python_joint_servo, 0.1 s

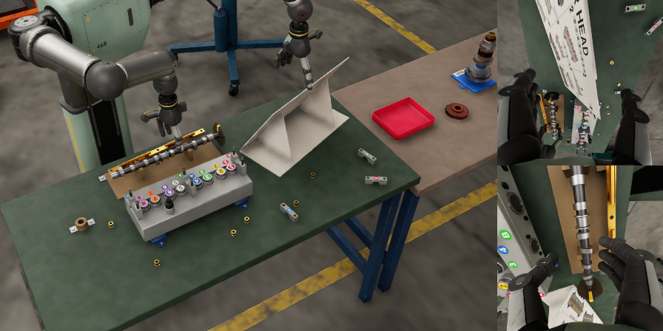R joints 97 3 -112 118 -66 -5 41, 340 36 130, -1 2 -100, -95 31 1, 63, tips 0 -44 145, 23 37 147, 0 37 147, -23 36 146. L joints 134 45 -140 92 -73 28 -66, 564 393 322, 1 0 -100, 97 -24 1, 126, tips 0 76 145, 23 -74 147, 0 -74 147, -23 -74 147. Torso joints 854. Base. Camera 1505 -796 1438, -49 50 -72, 72 70 0
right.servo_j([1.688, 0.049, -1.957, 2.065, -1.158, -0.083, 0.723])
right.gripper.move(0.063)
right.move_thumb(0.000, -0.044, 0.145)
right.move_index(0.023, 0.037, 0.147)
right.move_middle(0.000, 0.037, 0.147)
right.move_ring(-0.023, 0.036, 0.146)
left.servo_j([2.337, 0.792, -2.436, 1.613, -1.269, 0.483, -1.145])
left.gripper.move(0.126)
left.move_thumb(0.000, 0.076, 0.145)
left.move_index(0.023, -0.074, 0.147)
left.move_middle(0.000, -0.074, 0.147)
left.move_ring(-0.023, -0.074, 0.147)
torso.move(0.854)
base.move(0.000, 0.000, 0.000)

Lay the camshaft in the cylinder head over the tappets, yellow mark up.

right.servo_j([1.633, -0.003, -1.994, 2.023, -1.141, -0.132, 0.706])
right.gripper.move(0.051)
right.move_thumb(0.000, -0.036, 0.144)
right.move_index(0.023, 0.030, 0.146)
right.move_middle(0.000, 0.031, 0.146)
right.move_ring(-0.023, 0.030, 0.145)
left.servo_j([2.336, 0.790, -2.435, 1.613, -1.269, 0.484, -1.143])
